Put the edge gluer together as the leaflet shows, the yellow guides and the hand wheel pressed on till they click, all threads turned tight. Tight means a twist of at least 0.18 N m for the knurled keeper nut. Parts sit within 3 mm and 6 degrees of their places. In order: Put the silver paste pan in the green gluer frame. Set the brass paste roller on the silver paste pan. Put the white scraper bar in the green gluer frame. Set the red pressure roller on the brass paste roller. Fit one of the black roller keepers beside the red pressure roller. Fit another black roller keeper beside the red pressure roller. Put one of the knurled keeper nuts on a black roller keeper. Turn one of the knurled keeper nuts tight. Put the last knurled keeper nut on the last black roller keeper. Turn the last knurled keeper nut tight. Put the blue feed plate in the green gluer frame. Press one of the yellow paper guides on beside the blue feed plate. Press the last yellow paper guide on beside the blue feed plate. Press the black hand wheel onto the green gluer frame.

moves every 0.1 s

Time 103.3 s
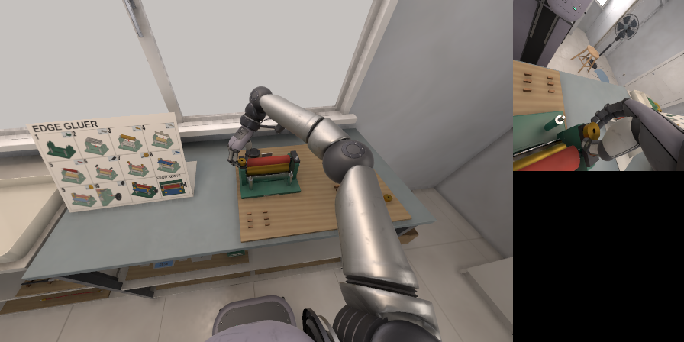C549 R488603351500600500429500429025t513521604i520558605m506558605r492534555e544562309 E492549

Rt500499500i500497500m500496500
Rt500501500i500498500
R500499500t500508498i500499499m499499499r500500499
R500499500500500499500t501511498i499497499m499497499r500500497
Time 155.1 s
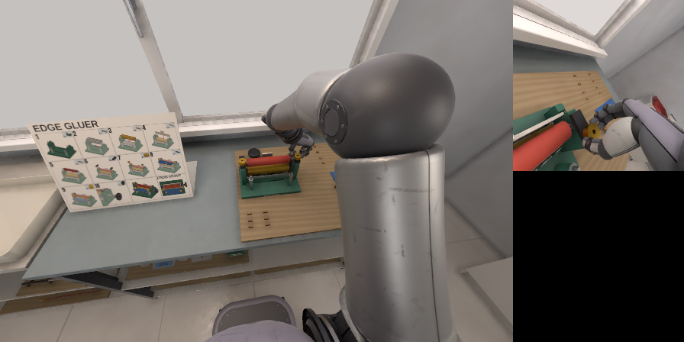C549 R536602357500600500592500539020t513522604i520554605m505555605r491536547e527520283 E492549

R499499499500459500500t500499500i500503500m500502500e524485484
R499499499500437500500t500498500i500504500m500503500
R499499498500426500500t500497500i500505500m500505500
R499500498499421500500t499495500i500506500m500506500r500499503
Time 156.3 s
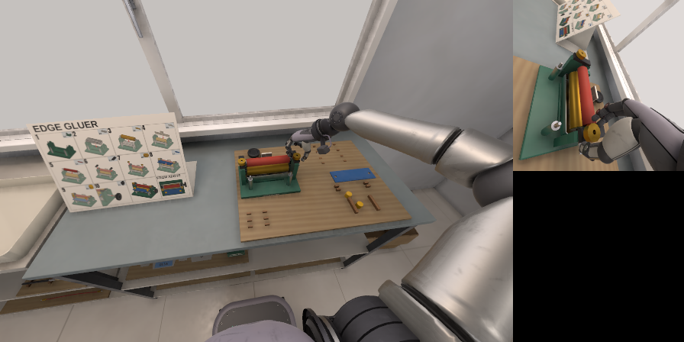C549 R536602358501600498417502556035t512515605i520563606m505563605r491533555e588546281 E492549

R501499499501426502500
R499499499501422502500
R497499499500420502500
R497499499500423502500t500509500i500494500m500492500
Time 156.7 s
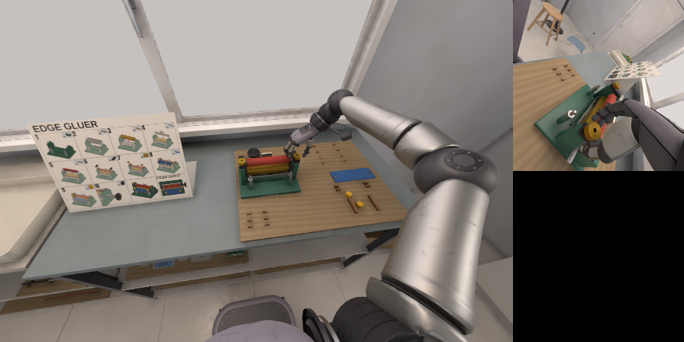C549 R536602358501600500403501475035t512516605i520563606m505563605r491533556e579553294 E492549

R497498499500428501500t500511500m500490500
R498498499500444501500t500505500i500493500m500495500
R499498498500465500500t500499500i500493500m500496500
Rt500507498i499496499m500498499r500500499
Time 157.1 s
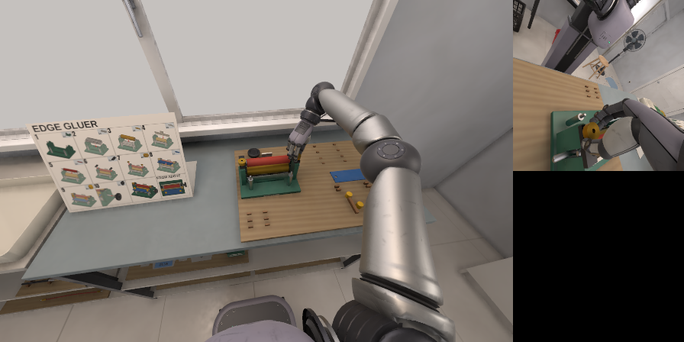C549 R536602357499600500433499426022t513521605i520555606m505555605r491533556e562558304 E492549

R500498498t501514496i499495498m500495498r500500497
Rt501515496
hold
R500498498500503500500t502516495i499493498m499494497r500500498
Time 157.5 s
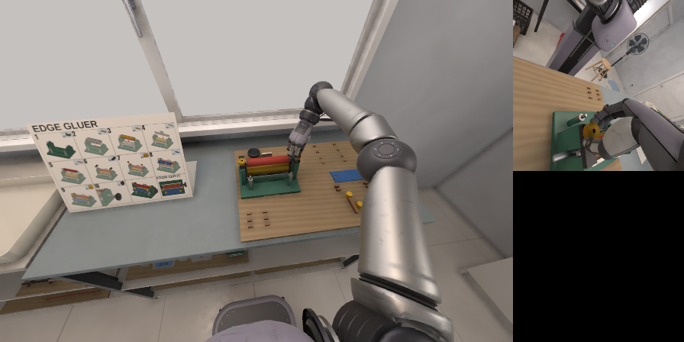C549 R536602357500600500435500424019t512523604i520555605m505554605r491533553e560558305 E492549

R500498498500517500500t502517494m499493497r500500498
R500498499500536500500r500500498e537495483
R500498498501554499500r500500498
R500498498501566500500i499492498r500501498
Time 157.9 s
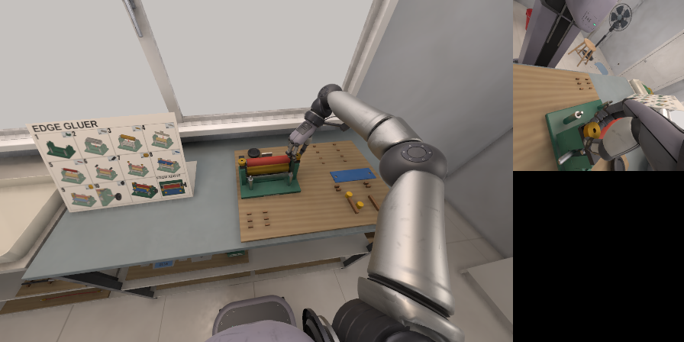C549 R536602358501600500411501454018t512524604i520556605m505554605r491534550e569556301 E492549

R499498498500573500500
R499498498500576501500t503516495r500501498
R499498498500576501500e541485455
R498498498501574501500
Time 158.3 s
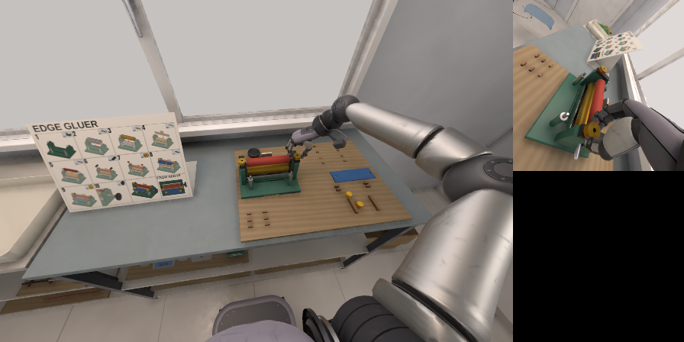C549 R536603358502600499406503534018t512525604i520556605m505555605r491535548e586551287 E492549

R498498499502570502500r500501499
R496499499502567502500e486445474
R496499499502564501500e456425481
R497498499501563501500
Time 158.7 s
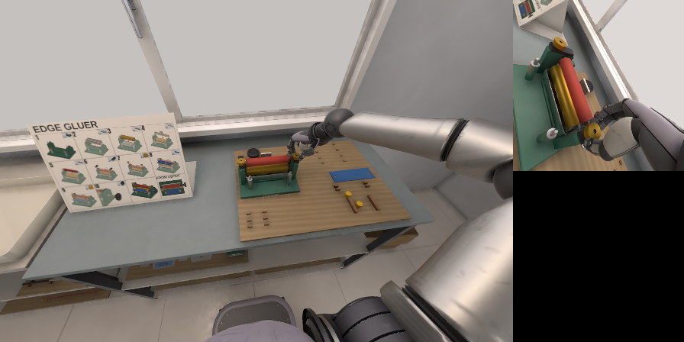C549 R535603358501600499453501588018t510523604i520554605m504554604r491536547e584537278 E492549

R499498499501564500500
R500498499501566500500t506517495i499494498r500501499
R500498499501568500500
R500498500501571500500e395486503
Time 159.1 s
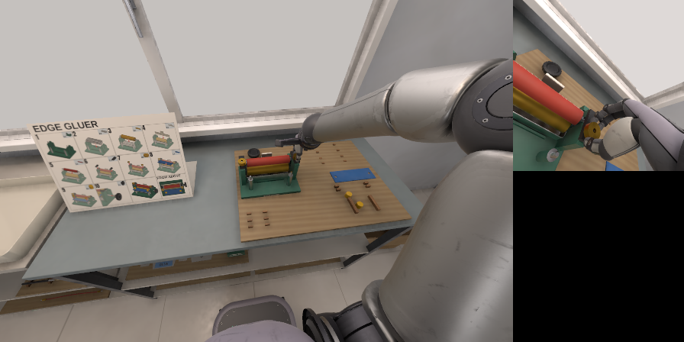C549 R536603357500600499523502597018t511524604i520556605m504554604r491537547e551515276 E492549

R499498500501573499500
R499498500501570499500i498492498e439514516
R498498500501561499500t503513496i499493498m500495498
R498499500501528499500t501505499i500498500m500499500e485509510
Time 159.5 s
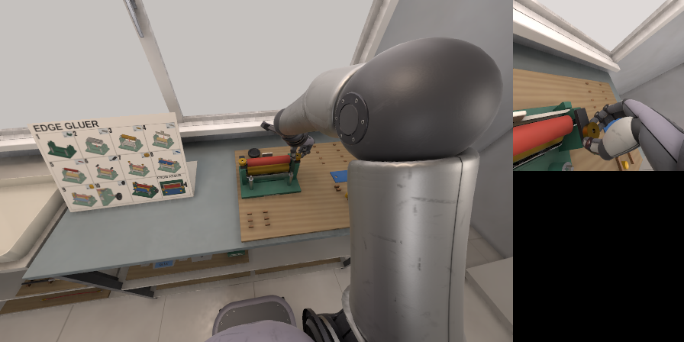C549 R536603357500600500582500557019t512523604i520555605m504553604r491537546e528517280 E492549

R498499500500491499500t499500500i500501500m500501500
R499498500500456500500t500499500i500503500m500503500
R499499499499436500500t500498500i500504500m500504500
R499499499500429500500t500497500i500505500m500505500e573492487
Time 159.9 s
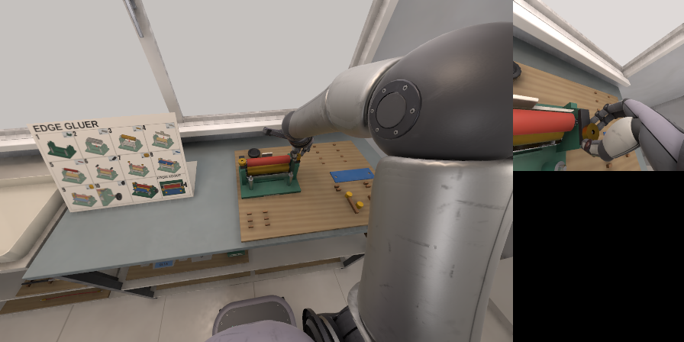C549 R536602358500600499552500585025t512520605i520558605m504557605r491537546e534515278 E492549

R498500498500428500500t500495499i500505500m500506500r500498503
R497500499500430501500t501495500r500497505
R498500499501433501500t501497500i500502500m501503501r500498506
R499499500501436501500r500499505
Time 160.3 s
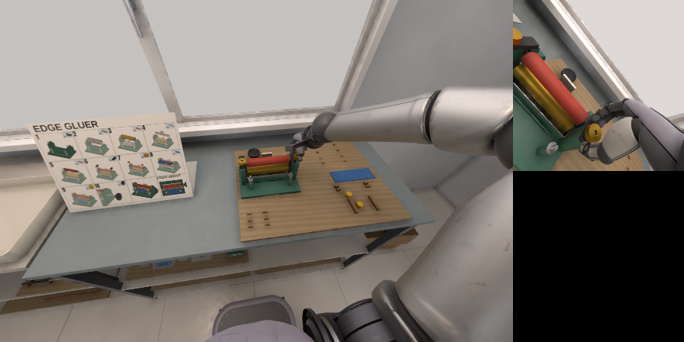C549 R535603357500600499478501598035t513515604i520563605m505563605r491534552e566521276 E492549

R501499500501437500500r500500504e587585508
R502498500501438500500
R503498500501435500500
R503498500501431501500
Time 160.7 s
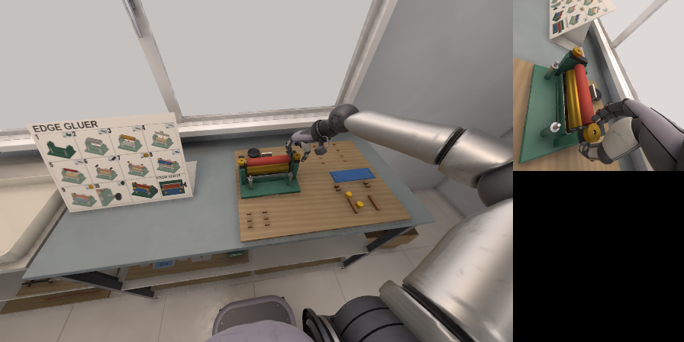C549 R535602358502600499421502561035t513515604i520563605m505563606r491534555e588545280 E492549

R500498499501429502500t500508500i500492500m500494500
R499499499501432502500t500511500i500490500
R497499499501445502500t500507500i500495500m500494500
R498499499501465502500t500504500i499500500m500494500
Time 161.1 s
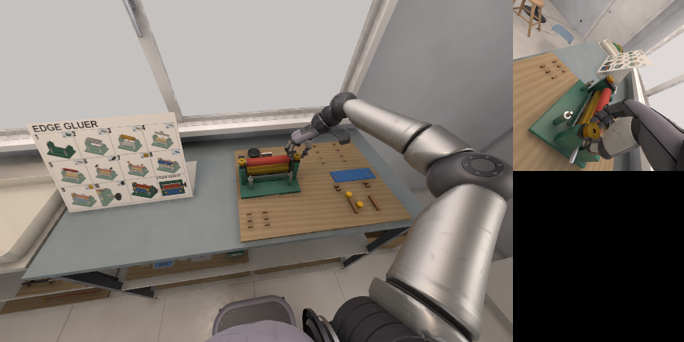C549 R536602357500600500400500496022t513522605i520557606m505557606r491534555e583553290 E492549

Rt500502499i499496499m500498499
Rt500510497i499493498m500496498r500500499
Rt500517494i499490497m500493496r500500497
R499499499500500499500t501518494
